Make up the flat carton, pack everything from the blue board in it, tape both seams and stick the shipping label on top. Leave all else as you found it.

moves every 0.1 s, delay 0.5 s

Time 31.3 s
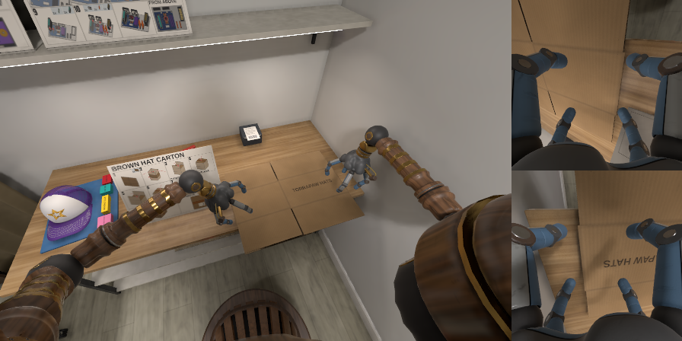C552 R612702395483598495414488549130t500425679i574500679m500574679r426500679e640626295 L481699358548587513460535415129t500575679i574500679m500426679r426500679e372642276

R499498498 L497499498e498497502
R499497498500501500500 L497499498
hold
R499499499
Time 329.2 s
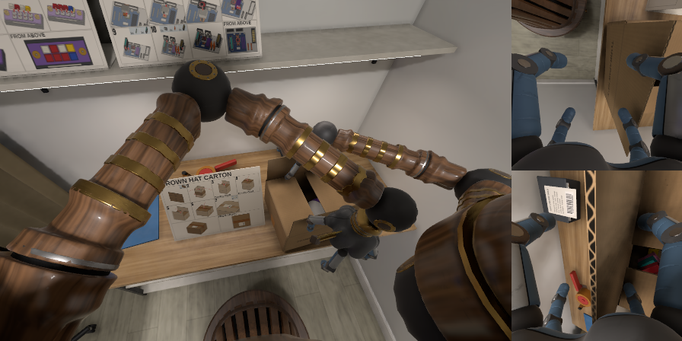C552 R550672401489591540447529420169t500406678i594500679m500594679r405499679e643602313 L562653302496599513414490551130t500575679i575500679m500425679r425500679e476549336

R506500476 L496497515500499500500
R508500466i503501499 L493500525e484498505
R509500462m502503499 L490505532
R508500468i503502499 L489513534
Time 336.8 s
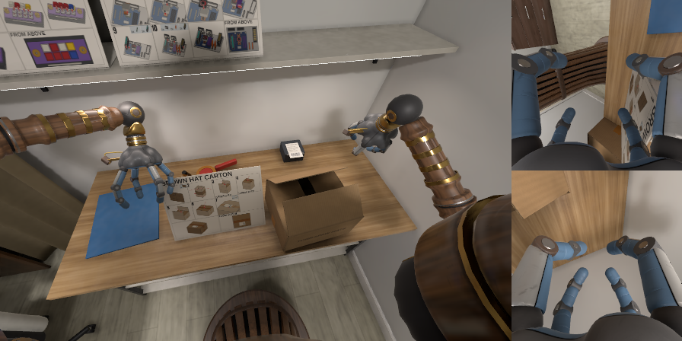C552 R614642399513588546566458562053t500464679i536500679m500536679r464500679e644630283 L408650342511574434422548540129t500574679i575500679m500425678r425500678e352562302

hold
hold
B500502501
B500508507
B501519515
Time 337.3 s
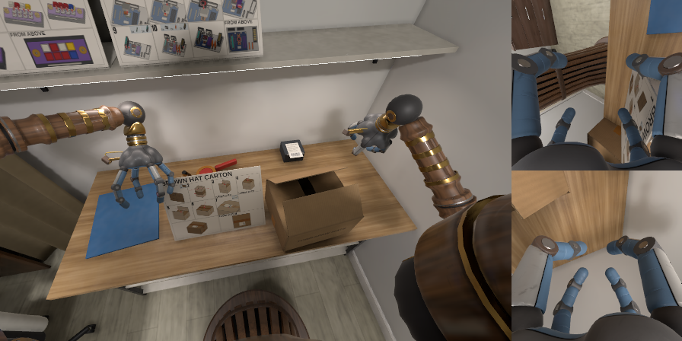C552 R613642399513588546566458562053t500464679i536500679m500536679r464500679e644630283 L408650342511574434422547540129t500574679i575500679m500425678r425500678e352562302

B501531524
B500541532
B500549539
B500556544
B500560548
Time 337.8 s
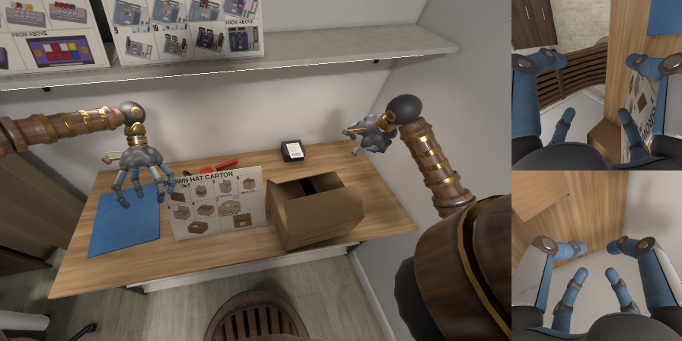C552 R613642399512588546566458562053t500464679i536500679m500536679r464500679e642630283 L408650342511574434421547540129t500574679i575500679m500425678r425500678e351562302

B499563550
B499563551
B499562550
B500559547
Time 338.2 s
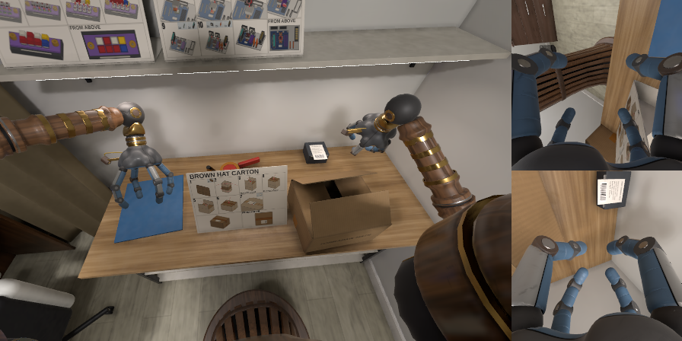C552 R612642399512588547566458562053t500464679i536500679m500536679r464500679e643629283 L407650342511574434422547540129t500574679i575500679m500425678r425500678e351562302

B500553543
B500546537
B500537530
B500527522
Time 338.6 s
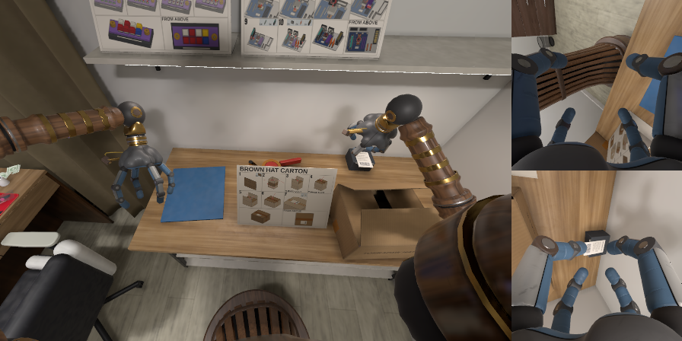C552 R613642399513588546566458562053t500464679i536500679m500536679r464500679e644630282 L408650342511574434422547540129t500574679i575500679m500425678r425500678e352562302

B500516513
hold
hold
hold
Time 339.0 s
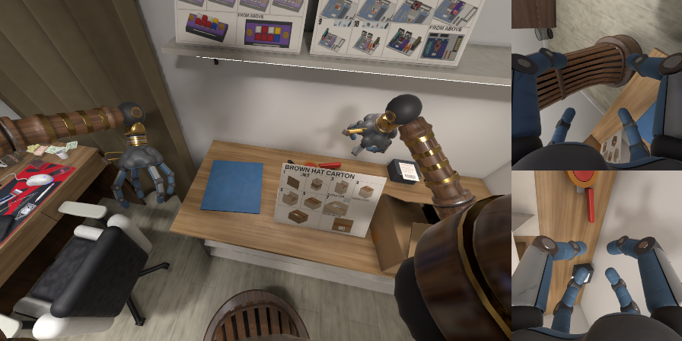C552 R614641399513588546566457562053t500464679i536500679m500536679r464500679e645629283 L409650342511574434422548540129t500574679i575500679m500425678r425500678e354562302

hold
hold
R491491491502500499500
R487486483504500499500
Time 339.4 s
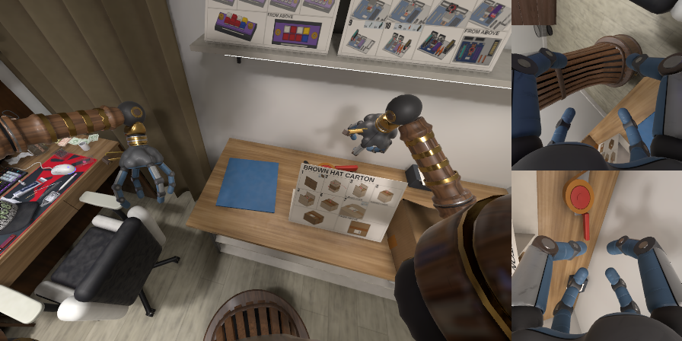C552 R614641399513588546566457562053t500464679i536500679m500536679r464500679e645630283 L409650342512574434422548540129t500574679i575500679m500425678r425500678e354562303

R486488480505500499500
R487495485504500499500
R499514505500500499500e497504501
R512533525496500501500e496500510
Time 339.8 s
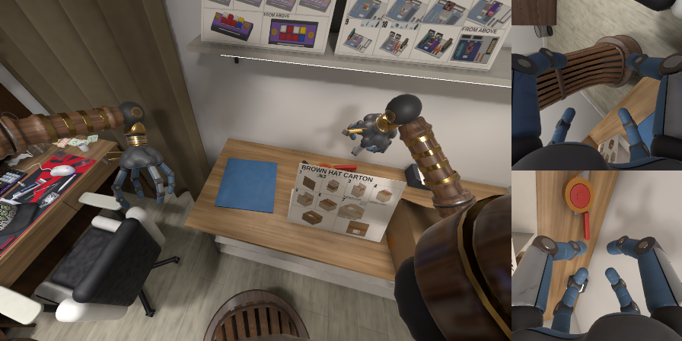C552 R613642399513588546566458562053t500464679i536500679m500536679r464500679e643630283 L408650342511574434422547540129t500574679i575500679m500425678r425500678e352562302

R518542534493500502500e496498516
R519543534493500502500e495496520
R518543532491500502500e494494525
R515543529489500503500e493491532
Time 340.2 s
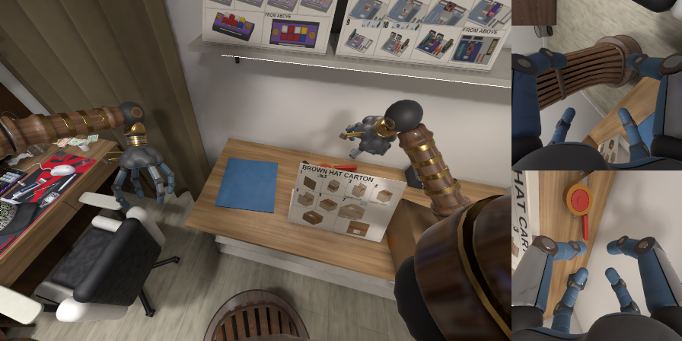C552 R608638393514584552565453559053t500464679i536500679m500536679r464500679e642633279 L408650342511574434422547540129t500574679i575500679m500425678r425500678e353562303

R511544527486500504500e491487538
R508544525484500504500e487485544
R506541522484500504500e484483545
R505538519485500504500
